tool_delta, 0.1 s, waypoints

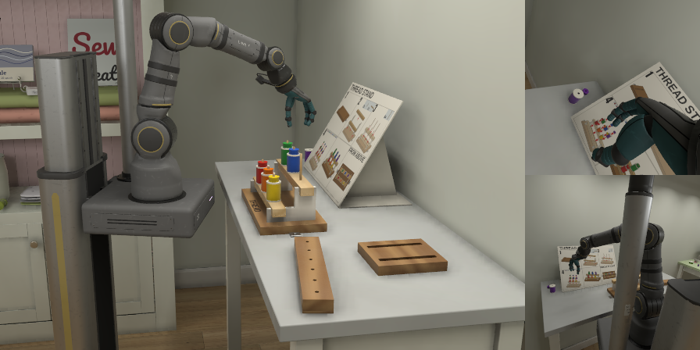R 108 308 1752, -1 100 -1, 88 1 47, 47, tips 13 10 105, 20 70 105, 6 69 105. Base. Camera 465, 0 26 97, 100 0 0

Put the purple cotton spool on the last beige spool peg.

R554561515499500489501t500500500i500500500m500500500 B500501500
